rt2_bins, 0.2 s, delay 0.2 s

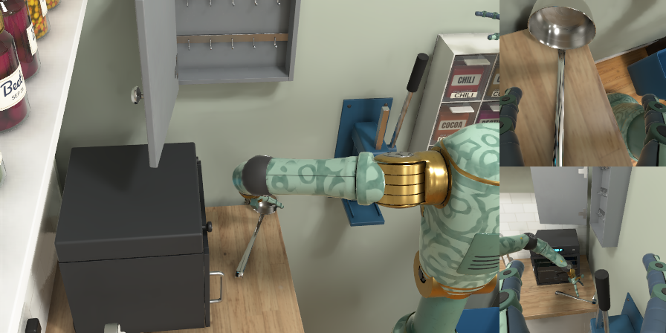R 341 -99 1571, 13 99 -7, 99 -13 8, 83, tips 0 -50 96, 0 49 97. L 395 349 1026, 42 -32 -85, -40 -90 14, 83, tips 0 50 96, 0 -49 97. Camera -764 568 2128, 76 -12 -64, -12 -99 4

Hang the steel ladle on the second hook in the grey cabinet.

0 129 128 128 128 128 128 0 128 128 128 128 128 128 148 122 116 151 115 129 0 128 128 128 128 128 128
